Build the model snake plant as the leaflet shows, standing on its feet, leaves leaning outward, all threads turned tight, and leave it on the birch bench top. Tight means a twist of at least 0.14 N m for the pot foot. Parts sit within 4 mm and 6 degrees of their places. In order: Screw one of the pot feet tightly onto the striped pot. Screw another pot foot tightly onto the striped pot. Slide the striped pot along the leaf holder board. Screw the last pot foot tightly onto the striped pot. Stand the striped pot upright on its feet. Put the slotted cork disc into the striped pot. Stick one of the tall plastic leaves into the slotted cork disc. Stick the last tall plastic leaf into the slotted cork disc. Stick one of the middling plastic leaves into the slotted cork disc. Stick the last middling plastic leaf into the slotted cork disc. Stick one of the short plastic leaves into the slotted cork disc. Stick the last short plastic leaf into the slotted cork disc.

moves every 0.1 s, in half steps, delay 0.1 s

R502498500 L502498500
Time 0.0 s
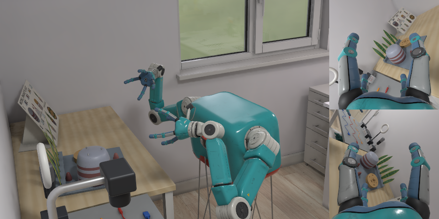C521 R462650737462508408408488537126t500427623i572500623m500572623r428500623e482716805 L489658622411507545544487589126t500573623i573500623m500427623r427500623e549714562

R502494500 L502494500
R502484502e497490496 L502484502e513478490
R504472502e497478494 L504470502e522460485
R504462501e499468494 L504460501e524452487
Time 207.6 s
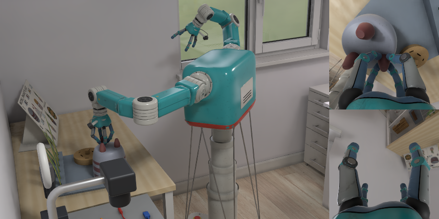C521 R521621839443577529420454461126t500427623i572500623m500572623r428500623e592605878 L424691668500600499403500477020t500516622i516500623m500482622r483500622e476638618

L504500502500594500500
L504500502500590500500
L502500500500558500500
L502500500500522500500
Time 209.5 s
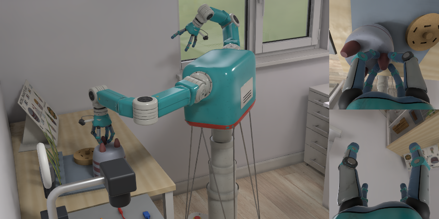C521 R521621839443577529420454461126t500427623i572500623m500572623r428500623e592605878 L425691669500600500401500511029t500521623i522500623m500479622r478500623e476638618

L500498500502394500500
L502498500500392502500m500499500r499500500
L502498500500392500500t500501500
L500496500502392500500
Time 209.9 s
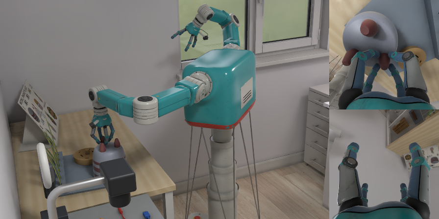C521 R521621839443577529420454461126t500427623i572500623m500572623r428500623e592605878 L425691669500600499424500436031t500522623i523500623m500478623r478500623e476638618

L500498500502392500500
L500498498500392502500
L502498498500392502500
L502496500502392500500
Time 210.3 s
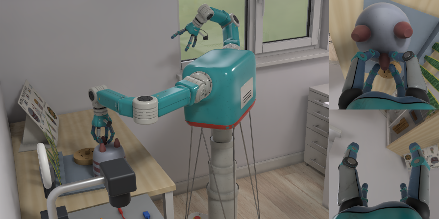C521 R521621839443577529420454461126t500427623i572500623m500572623r428500623e592605878 L425691669500600499495499400032t500523623i523500623m500478623r477500623e476637618

L500496500502392500500
L500498500502392500500
L500498500502392500500
L502498500502392502500
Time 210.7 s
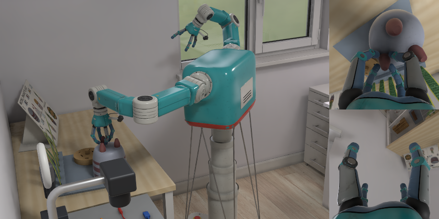C521 R521621839443577529420454461126t500427623i572500623m500572623r428500623e592605878 L425691669500600500569500428032t500523623i523500623m500478623r477500623e476637618

L502498500500392502500
L500498500502392500500
L500498500502390500500
L502498498502392500500
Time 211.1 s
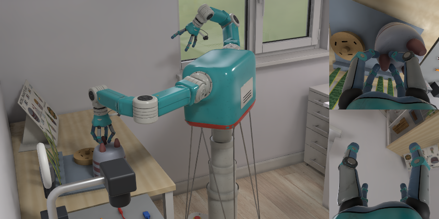C521 R521621839443577529420454461126t500427623i572500623m500572623r428500623e592605878 L425691669500600499600500501032t500523623i523500623m500478623r477500623e476637618

L502496500502392502500
L500496500502392502500
L500498500502392500500
L500498498502392500500
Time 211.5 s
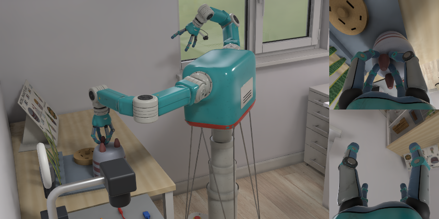C521 R521621839443577529420454461126t500427623i572500623m500572623r428500623e592605878 L425690669500600500568500573032t500523623i523500623m500478623r477500623e476636618

L502498498500392500500
L502498500500392500500
L500498500502392500500
L500498500502412502500
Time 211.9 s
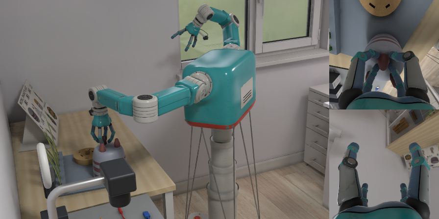C521 R521621839443577529420454461126t500427623i572500623m500572623r428500623e592605878 L425691669500600500493500600032t500523623i523500623m500478623r477500623e476636618

L502498500500454502500
L502498498500488500500
hold
L500496500
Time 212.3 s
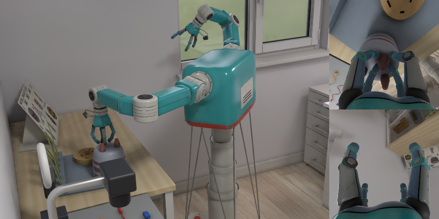C521 R521621839443577529420454461126t500427623i572500623m500572623r428500623e592605878 L425691669500600500473500596032t500523623i523500623m500478623r477500623e476636618

hold
hold
Lt500496500i495500500m500504500r504500500
hold
Lt500496500i495500500r504500500
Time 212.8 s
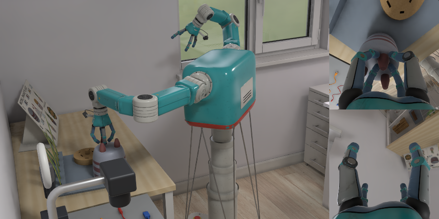C521 R521621839443577529420454461126t500427623i572500623m500572623r428500623e592605878 L425690669500600500473500596028t500521623i521500623m500479623r479500623e476636618

Lt500496500i499500500m500499500r504500500
Lt500496500m500499500r504500500
L502500500t500499500r504500500
L502502498t500496498i492500497m500507498r506500498
